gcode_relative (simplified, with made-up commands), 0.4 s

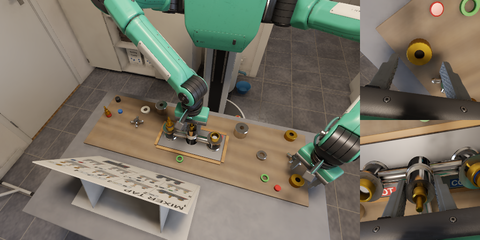R 583 -4 94, 0 0 -100, 3 -100 0, 39. L 642 396 68, 0 -1 -100, -70 -72 0, 64. Base. Camera 993 107 730, -56 -21 -80, -30 95 -4

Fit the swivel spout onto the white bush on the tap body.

T1 G91 G1 X0.3 Y-0.4 Z-4.8 A0.0 B0.0 C0.0 S29.4
